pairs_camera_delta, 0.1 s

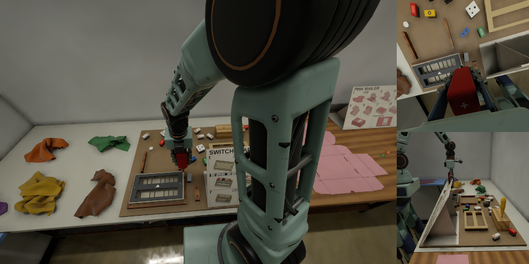R -69 125 646, 0 68 73, 100 -6 5, 41. Base. Camera 780, 0 -69 -73

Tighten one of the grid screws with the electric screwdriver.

position x=-18 y=+25 z=-13 rotation rx=-0.4 ry=-0.2 rz=+0.1 grip=-9 | base forward=+0 left=+0 turn_left=+0.0
